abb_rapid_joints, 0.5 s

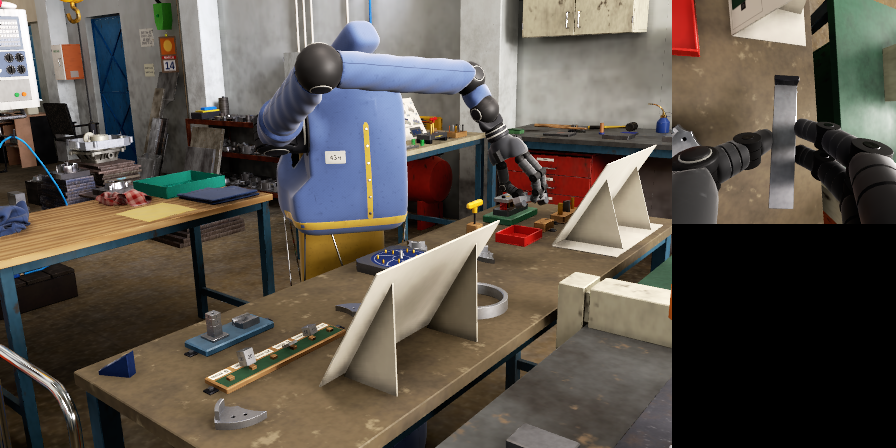R joints 112 -6 -91 104 -62 0 170, 559 424 1060, 19 43 -88, 78 47 40, 18, tips 0 -21 176, 15 19 178, -15 19 178. Torso joints 608. Base. Camera 2210 -332 1460, -96 13 -25, 14 99 -4
MoveAbsJ [112.5,-5.7,-90.7,104.3,-62.3,-0.2,170.5], vmax, fine, tool0;
g_MoveTo 18.1;
Set_thumb [0.0,-21.4,176.3];
Set_index [15.2,19.1,177.9];
Set_middle [-15.2,19.4,177.7];
Set_torso [607.9];
Set_base [0.0,0.0,0.0];

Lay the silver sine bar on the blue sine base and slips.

MoveAbsJ [115.6,6.5,-95.1,121.3,-63.3,-16.6,171.6], vmax, fine, tool0;
g_MoveTo 2.9;
Set_thumb [0.0,-1.2,168.2];
Set_index [15.2,3.3,172.0];
Set_middle [-15.2,4.4,171.7];
